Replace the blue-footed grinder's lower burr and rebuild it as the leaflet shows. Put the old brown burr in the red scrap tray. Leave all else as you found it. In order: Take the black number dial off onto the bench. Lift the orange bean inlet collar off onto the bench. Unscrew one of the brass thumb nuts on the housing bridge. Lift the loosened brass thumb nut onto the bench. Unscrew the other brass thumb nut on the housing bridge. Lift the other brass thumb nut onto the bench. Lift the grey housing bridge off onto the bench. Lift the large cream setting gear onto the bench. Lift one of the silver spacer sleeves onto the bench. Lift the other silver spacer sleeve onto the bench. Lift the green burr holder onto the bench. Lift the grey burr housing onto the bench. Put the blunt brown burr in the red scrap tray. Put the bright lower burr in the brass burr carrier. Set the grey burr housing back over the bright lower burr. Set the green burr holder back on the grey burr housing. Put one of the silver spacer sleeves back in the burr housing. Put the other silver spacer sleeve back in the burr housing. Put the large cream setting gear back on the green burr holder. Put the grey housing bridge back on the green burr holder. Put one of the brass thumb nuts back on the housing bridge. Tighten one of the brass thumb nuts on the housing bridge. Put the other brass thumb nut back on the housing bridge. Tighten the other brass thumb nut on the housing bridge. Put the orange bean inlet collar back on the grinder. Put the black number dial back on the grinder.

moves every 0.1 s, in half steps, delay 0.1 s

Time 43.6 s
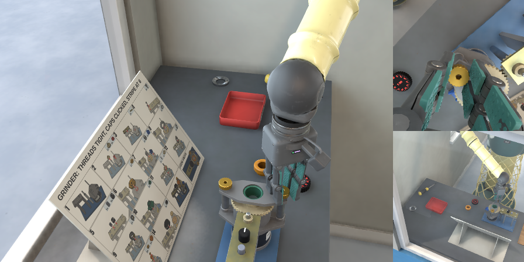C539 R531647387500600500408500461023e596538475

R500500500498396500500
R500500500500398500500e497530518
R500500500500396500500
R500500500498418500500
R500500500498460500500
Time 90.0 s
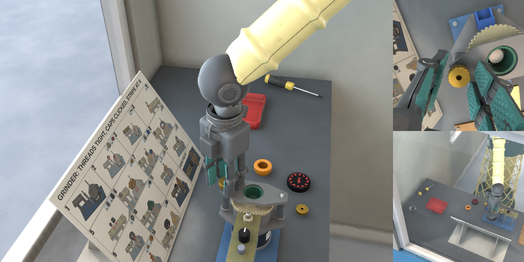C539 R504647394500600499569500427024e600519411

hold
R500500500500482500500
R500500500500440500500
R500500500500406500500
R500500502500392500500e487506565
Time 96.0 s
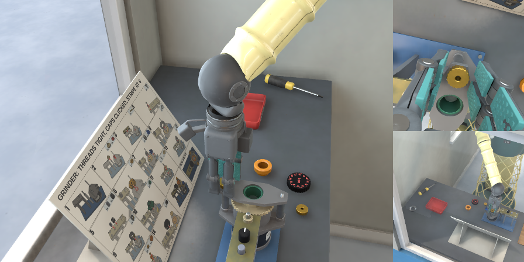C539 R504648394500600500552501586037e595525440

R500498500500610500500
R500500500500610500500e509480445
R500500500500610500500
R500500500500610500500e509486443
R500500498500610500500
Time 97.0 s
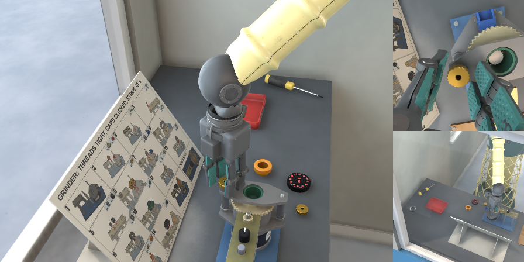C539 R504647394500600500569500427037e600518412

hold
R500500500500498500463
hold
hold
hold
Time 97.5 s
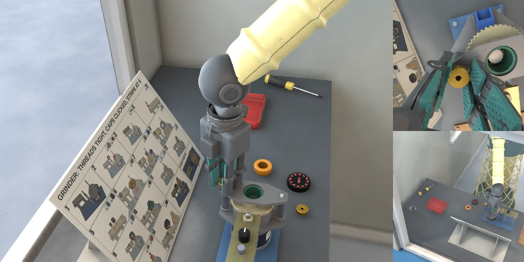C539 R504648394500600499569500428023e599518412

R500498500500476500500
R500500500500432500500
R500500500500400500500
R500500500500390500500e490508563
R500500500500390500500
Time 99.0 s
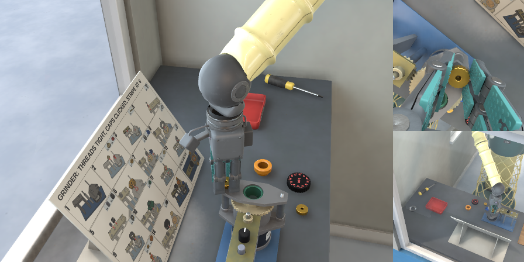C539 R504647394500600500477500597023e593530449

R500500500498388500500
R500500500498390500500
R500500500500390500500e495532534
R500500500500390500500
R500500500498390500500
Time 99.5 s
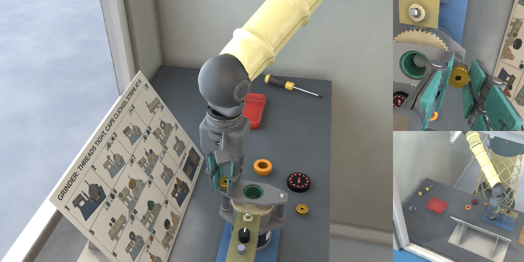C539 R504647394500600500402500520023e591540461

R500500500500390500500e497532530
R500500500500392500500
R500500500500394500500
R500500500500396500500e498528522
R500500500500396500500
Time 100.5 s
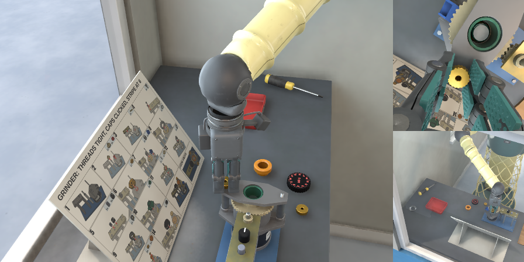C539 R504647395499600500519500402023e590554471

hold
hold
R500500500500500500514
hold
hold
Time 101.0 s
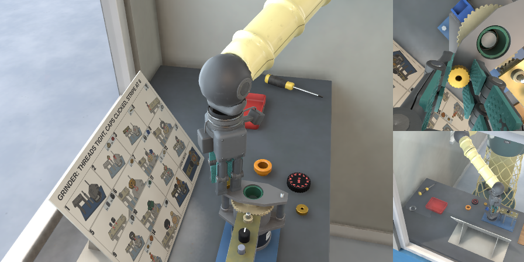C539 R504647395499600499528500404038e590555472

hold
R501500496500502500500
R500500498500528500500
R500500500500570500500e500484490
R500498500500598500500
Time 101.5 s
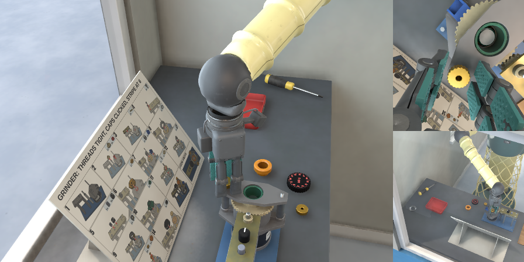C539 R504647395499600500503500400037e590553470

R500498500500606500500e502478488
R502498498500608500500
R502500498500606500500e501476482
R500498498500606500500
R500500500500606500500e503476482
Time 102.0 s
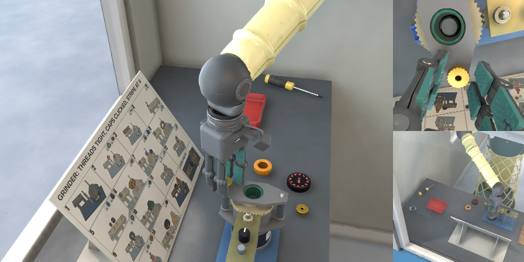C539 R504647394499600500418499443037e591546466

R500498500500608500500
R502500500500606500500
R500500500500606500500e504472476
R500498498500606500500
R500500498500606500500e505474472
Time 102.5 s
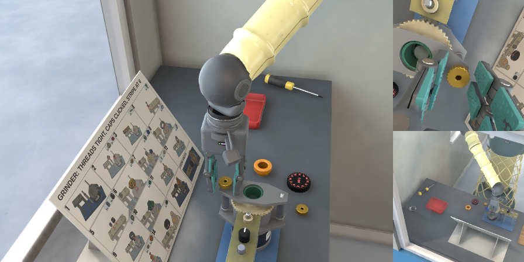C539 R504648394499600500408500538037e592539459

R500498500500606500500
R502500500500606500500
R500498500500606500500e506470464
R500498498500606500500
R500498500500606500500
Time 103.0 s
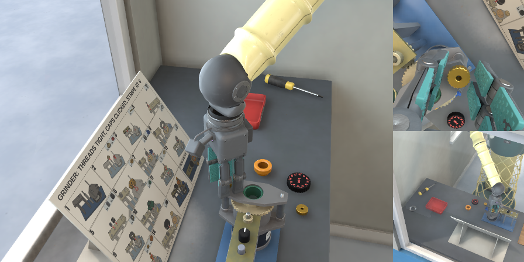C539 R504647394499600500483500599037e593531450

R500498500500606500500e507472459
R500498500500606500500
R502500500500606500500
R502500500500606500500e508478451
R500498498500604500500
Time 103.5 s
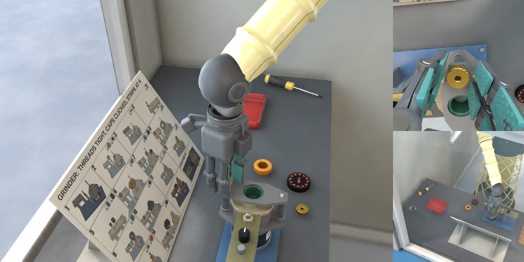C539 R504647394500600500574501568037e595523437

R500498500500606500500
R500498500500578500500e506486461
R500496498500534500500
R500498502500508500500
hold
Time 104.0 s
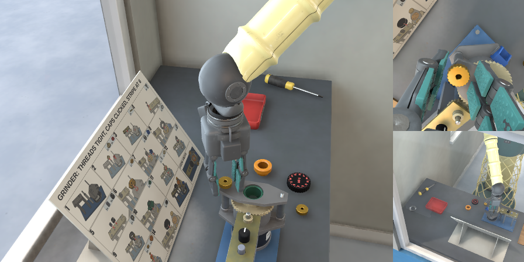C539 R504647394500600499598501518037e597520429

hold
R502500498500500500463
R502500498
hold
hold
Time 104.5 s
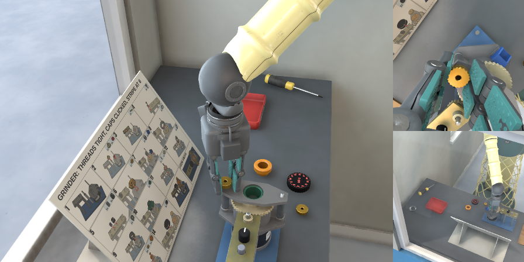C539 R504647394499600499598501518024e597520429

hold
R500494500
R500490500500490500500
R502490500500450500500
R502490500500412500500e494512548
R502490500500398500500e491520557
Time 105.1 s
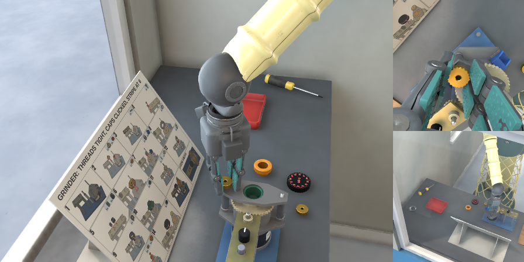C539 R504647394500600500591501542023e596522434

R502490500500394500500e491522557
R502490500500392500500e491524555
R502490500500392500500e491526553
R502490500500394500500
R502490500500394500500
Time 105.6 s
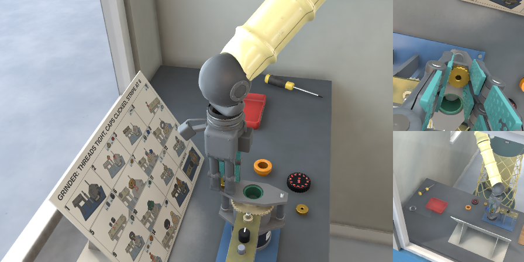C539 R504647394499600500514500599023e594529448

R502490498500394500500e493528541
R502490498500394500500e493530541
R502492500500392500500e494530538
R502492500500392500500e495530534
R502492500500394500500e495530532
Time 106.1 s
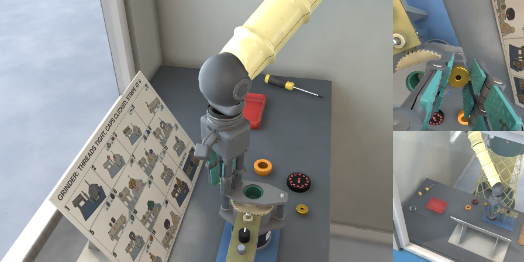C539 R504646394499600500424500565023e592537459

R502500498500396500500e494532527
R500504500500394498500
R500502498500394500500
R502500498500394500500e496530524
R502498498500394500500
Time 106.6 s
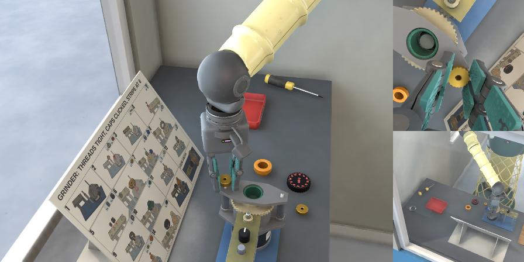C539 R504646394500600500402500481023e591543464

R500500500500392500500e496530522
R500502500500394500500
R500500500500394500500e499526518
R500498498500394500500
R500498498500394500500e498526514
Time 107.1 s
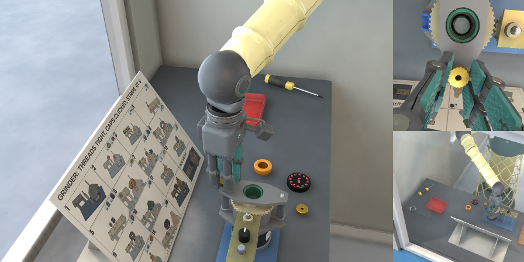C539 R504646395500600500463500407023e591550469

R500500500500406500500
R502502500500442500500
hold
hold
R500498500500500500500
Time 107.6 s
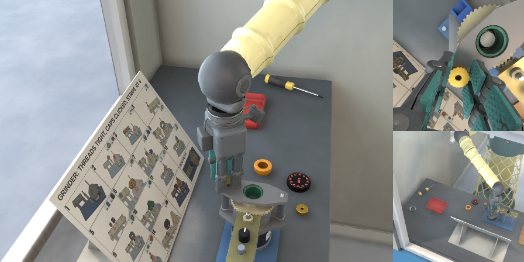C539 R504646395500600500527500404023e590554471

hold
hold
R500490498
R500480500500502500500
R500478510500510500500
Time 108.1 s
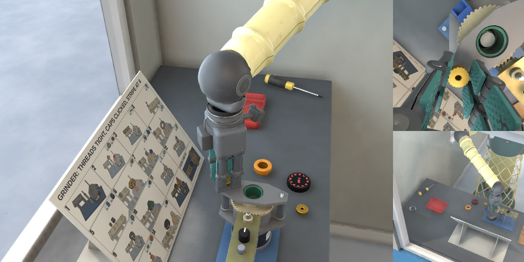C539 R504645395500600500527500404023e591553471

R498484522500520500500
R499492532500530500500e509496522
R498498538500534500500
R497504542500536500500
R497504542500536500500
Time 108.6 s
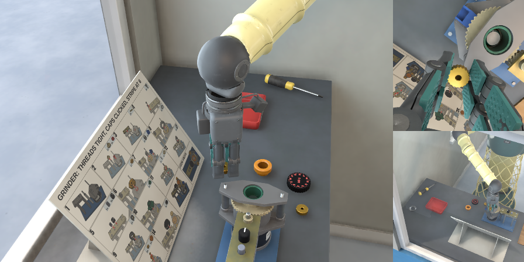C539 R503642401500600500507500400025e592551476

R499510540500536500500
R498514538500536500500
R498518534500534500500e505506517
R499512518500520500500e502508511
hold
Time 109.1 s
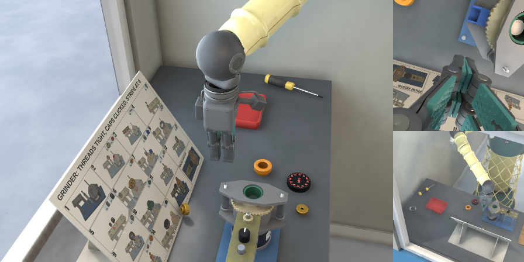C539 R503646413500600499472499404000e595551481

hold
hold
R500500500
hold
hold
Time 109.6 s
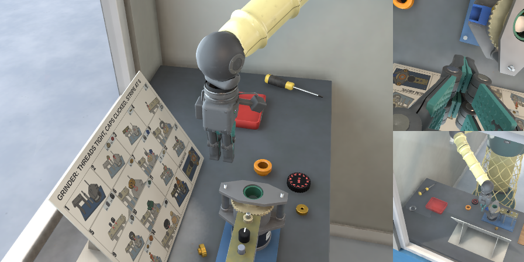C539 R503646413500600499471499404000e595551481

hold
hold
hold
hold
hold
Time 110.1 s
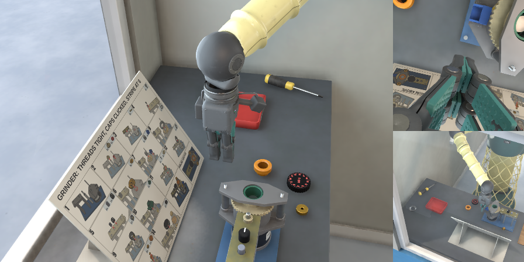C539 R503646413500600499471499404000e595551481

hold
R498488486501500496537
R493476468499500494500
R488464447497500491500
R485458433498502488500
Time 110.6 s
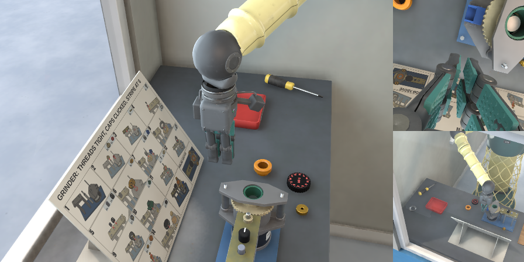C539 R502643408503600499471499404032e593551476

R480460422498502486500e472514422
R479474416496500485500
R481506420496500487500
R482532424496500487500
R485558433496500487500
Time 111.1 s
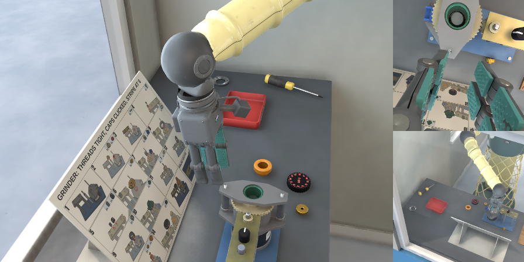C539 R497637388516599495470500405037e585558453

R486576439496502487500
R488588447496502485500e483592420
R489590454494500485500
R491590458494500487500
R492580464496500489500
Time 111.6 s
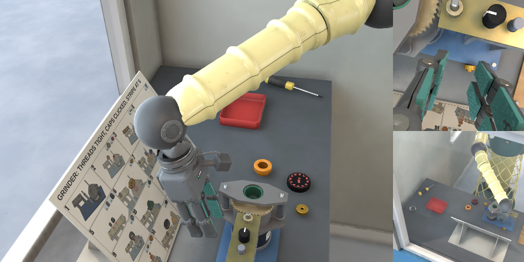C539 R493659373530595490470500405037e581582430

R494564473497500491500
R495544481499500494500
R497522491
hold
hold
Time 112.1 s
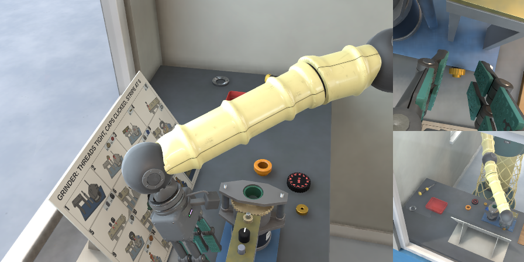C539 R492672367536592488469500405037e582595414

hold
R505514495500492502500
R511528492500482502500
R517538493500480500500
R517540495500482500500
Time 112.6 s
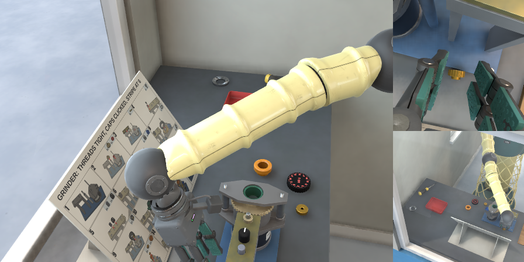C539 R493675367536593491476500403037e582596414

R515534494
R511524496
R506514499
R504508501
hold
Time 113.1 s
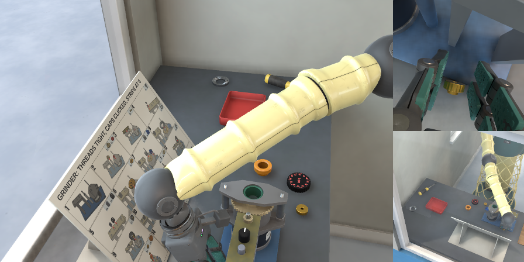C539 R496683365536593494483500401037e583599415

hold
R500498500500500500463
hold
hold
hold
